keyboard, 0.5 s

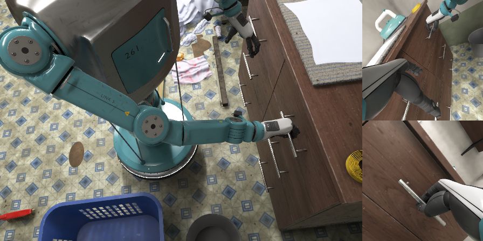R 285 828 373, 58 81 -2, 81 -58 8, 0, tips 16 44 122, 21 50 125, 6 44 122. L 149 769 725, -3 100 2, -78 -3 63, 96, tips 15 12 123, 21 -106 124, 4 -106 125. Camera 891, -9 88 48, 99 10 0

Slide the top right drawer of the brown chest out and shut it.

R> a2 s1 thumb -5 -35 21 index 3 25 15 middle 1 6 5
